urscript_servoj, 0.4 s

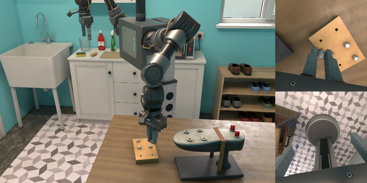R joints 159 7 -123 113 -40 54 -159, 382 -63 398, 0 0 -100, 0 -100 0, 110. L joints -21 119 -24 97 -40 21 126, 338 677 103, 1 0 -100, 35 -94 0, 15. Torso joints 740. Camera 765 1437 726, -39 -82 -42, -90 44 -1
servoj([2.7668, 0.1301, -2.1381, 1.9749, -0.6925, 0.9475, -2.7748]) # right
rq_move(0) # right
servoj([-0.3579, 2.0720, -0.4202, 1.6854, -0.7054, 0.3741, 2.2067]) # left
rq_move(221) # left
set_torso([0.740])

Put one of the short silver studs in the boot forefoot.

servoj([2.7683, 0.1278, -2.1356, 1.9737, -0.6927, 0.9487, -2.7721]) # right
servoj([-0.0969, 2.1822, -0.5395, 1.6414, -0.8774, 0.5625, 2.5313]) # left
rq_move(233) # left
